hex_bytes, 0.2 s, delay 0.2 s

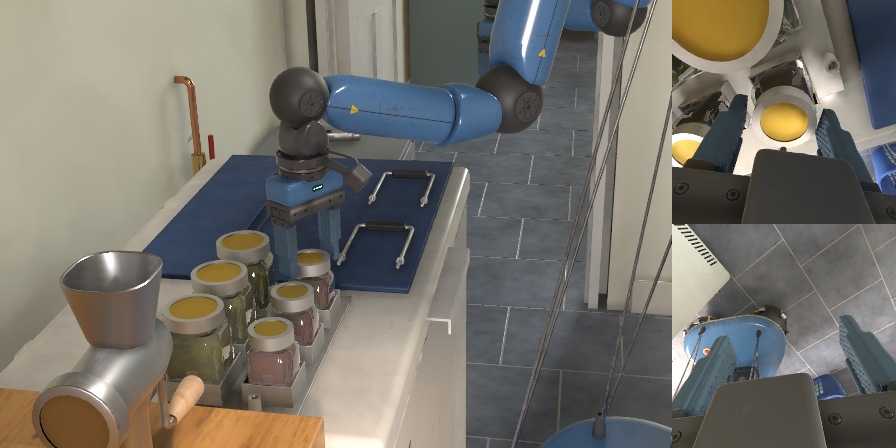R 320 592 2131, 0 100 0, 62 0 79, 94. L -63 584 1244, 0 100 0, 73 0 69, 63. Base. Camera 677, -2 40 92, 100 5 0

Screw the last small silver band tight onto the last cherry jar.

8008008008008008000007F67F77F78047FE2BD53B800800800
